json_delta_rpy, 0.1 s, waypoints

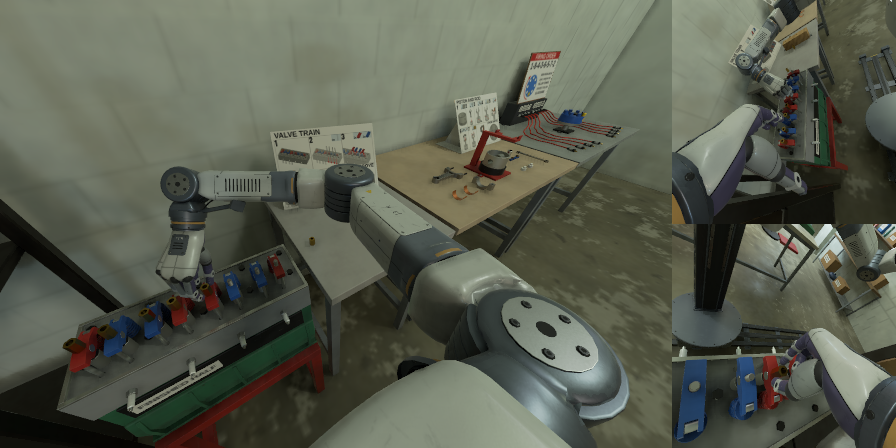R 520 -16 121, 0 2 -100, -73 69 1, 12, tips 15 27 125, 15 66 125, 6 43 74, -10 40 66, -21 40 59. L 410 285 320, 1 0 -100, -34 94 0, 96, tips 15 12 123, 21 -106 124, 4 -106 125, -13 -107 122, -28 -104 102. Base. Head -40 40. Camera 115 -55 548, 59 -49 -65, -64 -77 0

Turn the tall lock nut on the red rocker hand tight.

{"right": {"position": {"x": 1.1, "y": 0.6, "z": 0.7}, "rotation": {"roll": -0.8, "pitch": 0.0, "yaw": 21.5}, "grip": 0.05, "thumb": {"thumb_x": 0.0, "thumb_y": 6.0, "thumb_z": 0.0}, "index": {"index_x": 0.0, "index_y": -5.0, "index_z": 0.0}, "middle": {"middle_x": -0.1, "middle_y": 0.1, "middle_z": 0.3}, "ring": {"ring_x": 0.0, "ring_y": 0.0, "ring_z": 0.2}, "little": {"little_x": -0.5, "little_y": 0.0, "little_z": -0.7}}, "left": {"position": {"x": 0.1, "y": -0.4, "z": 0.1}, "rotation": {"roll": -0.1, "pitch": 0.0, "yaw": 0.0}}, "base": {"forward": 0.0, "left": 0.2, "turn_left": 0.0}, "head": {"pan": 0.2, "tilt": 0.1}}
